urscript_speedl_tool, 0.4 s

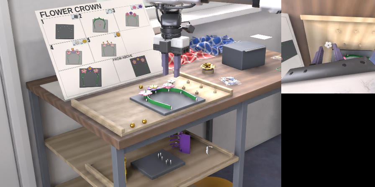R 85 418 1255, -1 100 -1, 79 0 -61, 32. Camera 469, -1 36 93, 100 4 0

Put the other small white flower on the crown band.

speedl(in_tool([0.002, 0.000, 0.020, 0.00, 0.00, 0.00]), a=5)
rq_move(180)
